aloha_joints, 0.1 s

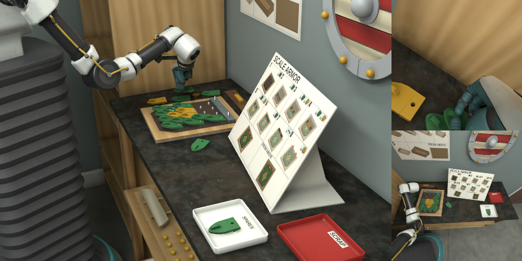R joints 23 15 82 48 -84 -59, 517 -238 34, 4 3 -100, 51 86 5, 0, tips 18 35 106, 19 54 108, 7 45 63, -10 43 56, -22 42 51. Torso joints 456. Base. Camera -688 -1567 748, 62 65 -44, 71 -71 -4
[0.402, 0.266, 1.434, 0.843, -1.472, -1.027, 0.00, 0.018, 0.035, 0.106, 0.019, 0.054, 0.108, 0.007, 0.045, 0.063, -0.010, 0.043, 0.056, -0.022, 0.042, 0.051, 0.456, 0.000, 0.000, 0.000]

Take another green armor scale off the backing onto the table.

[0.416, 0.175, 1.368, 0.744, -1.385, -1.075, 0.00, 0.019, 0.042, 0.103, 0.021, 0.047, 0.104, 0.007, 0.045, 0.063, -0.011, 0.043, 0.055, -0.021, 0.041, 0.051, 0.456, 0.000, 0.000, 0.000]
